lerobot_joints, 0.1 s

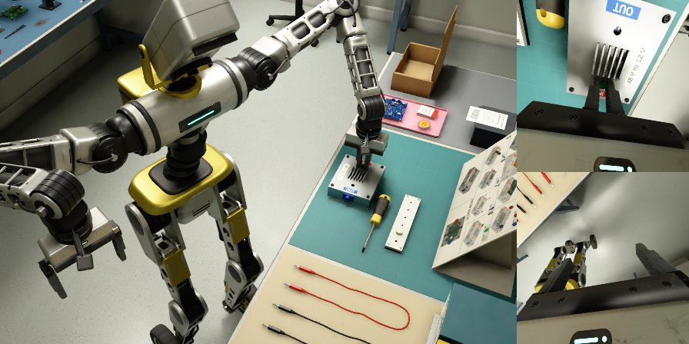R joints 10 111 14 111 119 -103 25, 309 -395 1199, 0 0 -100, 0 -100 0, 110. L joints 4 105 -38 121 85 -53 -40, 274 428 906, 0 1 -100, -92 -39 0, 12. Torso joints 468. Base. Camera 936 -515 2005, -54 45 -71, 65 76 -2
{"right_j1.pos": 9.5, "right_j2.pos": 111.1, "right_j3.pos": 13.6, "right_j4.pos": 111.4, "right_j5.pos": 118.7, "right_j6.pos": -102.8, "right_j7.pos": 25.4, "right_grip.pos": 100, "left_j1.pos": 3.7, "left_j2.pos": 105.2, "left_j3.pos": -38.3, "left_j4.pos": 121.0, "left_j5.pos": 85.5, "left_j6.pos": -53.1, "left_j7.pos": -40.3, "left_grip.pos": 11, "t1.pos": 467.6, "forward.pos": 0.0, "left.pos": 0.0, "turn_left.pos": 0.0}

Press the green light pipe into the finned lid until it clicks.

{"right_j1.pos": 8.7, "right_j2.pos": 111.7, "right_j3.pos": 14.1, "right_j4.pos": 111.2, "right_j5.pos": 119.1, "right_j6.pos": -102.4, "right_j7.pos": 25.4, "right_grip.pos": 100, "left_j1.pos": 2.9, "left_j2.pos": 103.4, "left_j3.pos": -38.4, "left_j4.pos": 119.9, "left_j5.pos": 84.2, "left_j6.pos": -53.0, "left_j7.pos": -40.3, "left_grip.pos": 0, "t1.pos": 466.7, "forward.pos": 0.0, "left.pos": 0.0, "turn_left.pos": 0.0}
